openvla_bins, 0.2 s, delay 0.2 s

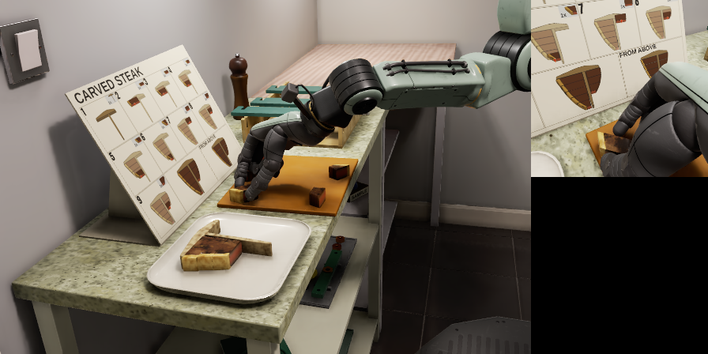R -33 16 993, -45 89 10, -45 -33 83, 12, tips 20 34 148, 21 78 150, 8 53 90, -13 48 80. Camera 437, -7 -92 -39

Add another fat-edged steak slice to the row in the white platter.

128 128 128 128 128 128 14 128 130 128 128 125 128 128 127 128 128 128 129
